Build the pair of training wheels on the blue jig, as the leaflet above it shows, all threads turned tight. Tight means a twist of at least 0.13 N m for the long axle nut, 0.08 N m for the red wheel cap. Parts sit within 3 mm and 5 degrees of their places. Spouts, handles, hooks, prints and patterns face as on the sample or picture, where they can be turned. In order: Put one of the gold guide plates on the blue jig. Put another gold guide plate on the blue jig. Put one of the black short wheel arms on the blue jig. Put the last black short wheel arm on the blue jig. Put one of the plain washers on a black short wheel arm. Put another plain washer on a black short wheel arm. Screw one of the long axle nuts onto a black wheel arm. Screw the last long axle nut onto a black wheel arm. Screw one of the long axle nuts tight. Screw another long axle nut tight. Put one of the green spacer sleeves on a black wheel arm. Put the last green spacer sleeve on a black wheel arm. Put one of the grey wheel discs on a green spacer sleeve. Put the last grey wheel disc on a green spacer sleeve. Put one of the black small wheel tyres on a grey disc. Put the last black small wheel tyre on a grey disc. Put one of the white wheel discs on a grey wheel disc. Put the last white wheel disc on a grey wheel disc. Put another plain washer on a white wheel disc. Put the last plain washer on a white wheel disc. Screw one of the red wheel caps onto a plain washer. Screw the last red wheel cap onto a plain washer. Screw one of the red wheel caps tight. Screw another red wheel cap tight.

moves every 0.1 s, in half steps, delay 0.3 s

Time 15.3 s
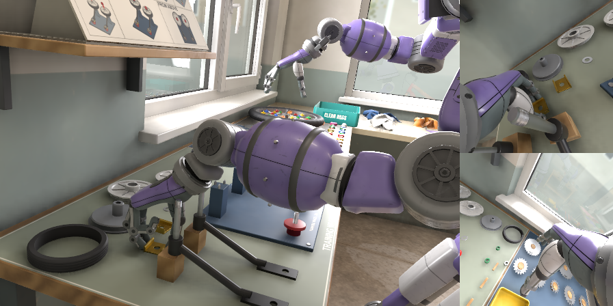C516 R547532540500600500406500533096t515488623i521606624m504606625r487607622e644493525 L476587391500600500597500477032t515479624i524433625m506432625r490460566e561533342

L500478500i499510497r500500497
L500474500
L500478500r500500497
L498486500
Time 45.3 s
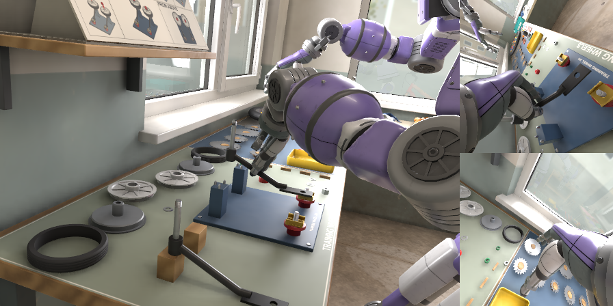C516 R547532540500600500406500533096t515488623i521606624m504606625r487607622e644493525 L521562435461591515467501405007t515464624i523443626m506442625r490458556e557530339

L524512568502502500500
L519514554
L512516529
L505516512500500500500
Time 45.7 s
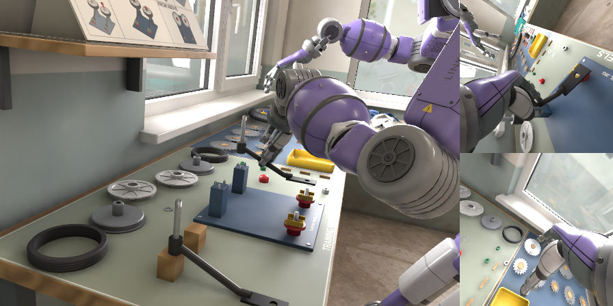C516 R547532540500600500406500533096t515488623i521606624m504606625r487607622e644493525 L527564452462591515467502406007t515464624i523443626m506442625r490458556e557534353

L502512502
L500502500
hold
L500498500t501481493r500499500
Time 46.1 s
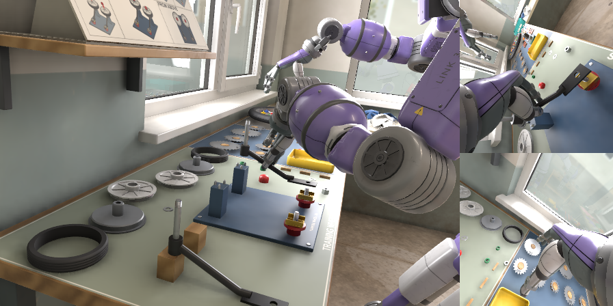C516 R547532540500600500406500533096t515488623i521606624m504606625r487607622e644493525 L529568458462591516466502406007t515464624i523443626m506442625r490458556e559536359

hold
hold
L500502498
L502506498500500502500
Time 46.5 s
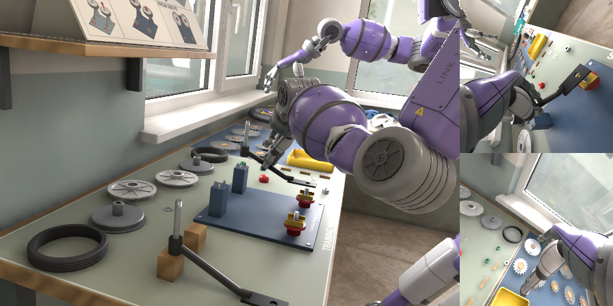C516 R547532540500600500406500533096t515488623i521606624m504606625r487607622e644493525 L529568458462591516466502406007t514464624i523443626m506442625r490457556e559536359

L502508500
L500510500
L500510500
L500508500
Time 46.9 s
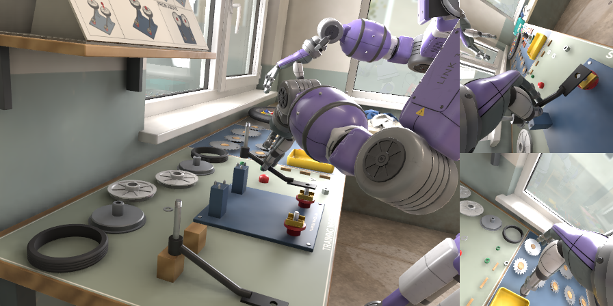C516 R547532540500600500406500533096t515488623i521606624m504606625r487607622e644493525 L529569457461591516466501406007t514464624i523443626m506442625r490457556e559536359

L502504500
hold
hold
hold
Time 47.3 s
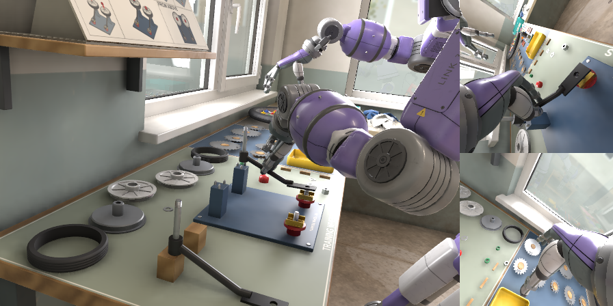C516 R547532540500600500406500533096t515488623i521606624m504606625r487607622e644493525 L529571457461591516466502406007t514464624i523443625m506442625r490457556e559536359

L500498502
L500498504
L499498506
hold
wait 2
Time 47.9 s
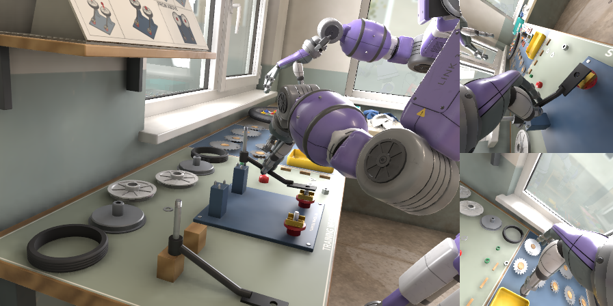C516 R547532540500600500406500533096t515488623i521606624m504606625r487607622e644493525 L529571458461591516466502406007t514464624i523443625m506442625r490457556e559536360

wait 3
L502500500
hold
hold
L502498500
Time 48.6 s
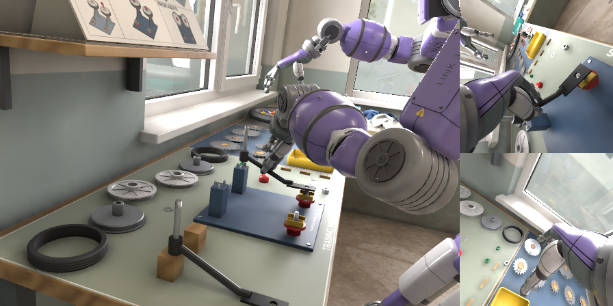C516 R547532540500600500406500533096t515488623i521606624m504606625r487607622e644493525 L529571458461591516466502406007t514464624i523443625m506442625r490457556e559536360

Lm500509495
hold
hold
hold
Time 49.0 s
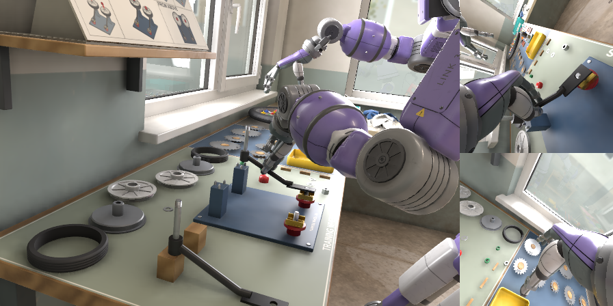C516 R547532540500600500406500533096t515488623i521606624m504606625r487607622e644493525 L529571458461591516466502406007t514464624i523443625m506442625r490457556e560536360

hold
L498508496502498500500
L499516492504494498500
L499518492504494498500
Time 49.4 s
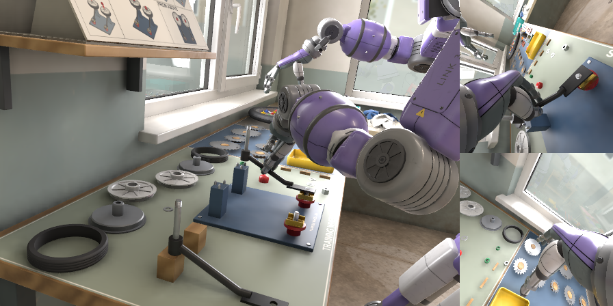C516 R547532540500600500406500533096t515488623i521606624m504606625r487607622e644493525 L530571458461591516466502406007t514464624i523443625m506442624r490457556e560536360

L498514498
L500508500
hold
hold
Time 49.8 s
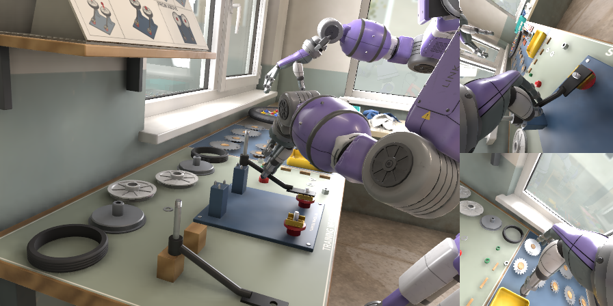C516 R547532540500600500406500533096t515488623i521606624m504606625r487607622e644493525 L529574457461591517469504405007t514464624i523443625m506442624r490457556e562537358

L500500500t502486495i499508497m500507497
L500500500500502500500t501495499i500503499m500502499
Lt500501500i500499500m500499500
L500498498t500501500i499499500m500499500
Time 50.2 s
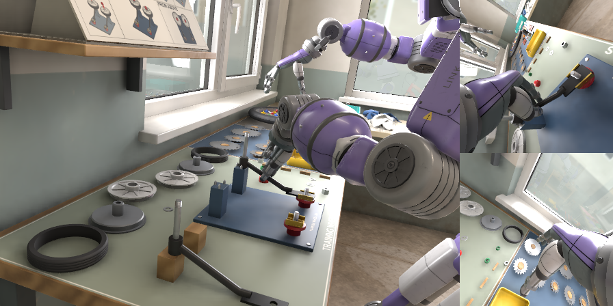C516 R547532540500600500406500533096t515488623i521606624m504606625r487607622e644493525 L529575457461591517469504405007t514464624i523443625m506442624r490457556e562537358

L500484498t500502500i499498500m500498500
L498466496t500502500i500498500m500498500
L492452475t500505500i500493500m500494500r500501502
L482446448t500507500i500491500m500493500r500501505e489490459
